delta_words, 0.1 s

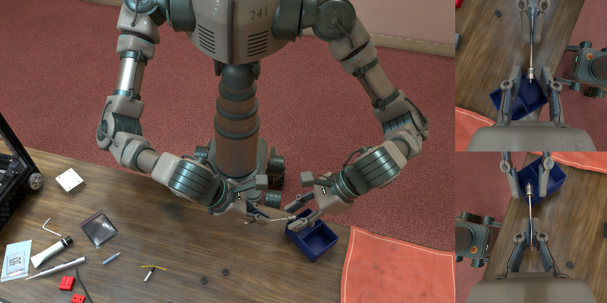R 73 713 404, 67 74 5, 5 2 -100, 2. L 147 717 410, -62 78 -4, -7 0 100, 35. Base. Camera 793, 0 76 64, 100 1 0

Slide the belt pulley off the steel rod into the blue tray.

R right 0 close 2 L left 2 down 2 near 1 tipaway 0
